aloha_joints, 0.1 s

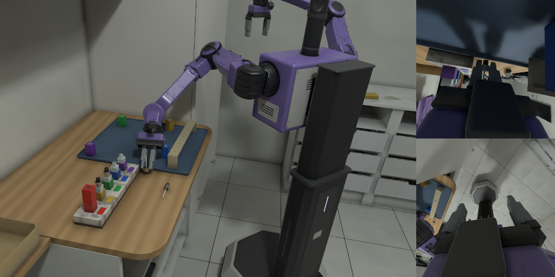R joints 132 29 80 85 78 132 -171, 465 -102 418, 0 0 -100, 0 -100 0, 94. L joints 96 -14 -54 116 53 -38 -87, 206 563 29, -57 42 -71, -60 -80 0, 19. Torso joints 736. Base. Camera -778 986 704, 73 -51 -46, -54 -84 6
[1.684, -0.243, -0.945, 2.023, 0.923, -0.668, -1.515, 0.20, 2.307, 0.499, 1.403, 1.477, 1.361, 2.295, -2.976, 1.00, 0.736, 0.000, 0.000, 0.000]

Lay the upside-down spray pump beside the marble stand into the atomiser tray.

[1.876, -0.174, -0.964, 2.079, 0.937, -0.704, -1.608, 0.13, 2.307, 0.499, 1.403, 1.478, 1.361, 2.295, -2.975, 1.00, 0.736, 0.000, 0.000, 0.000]
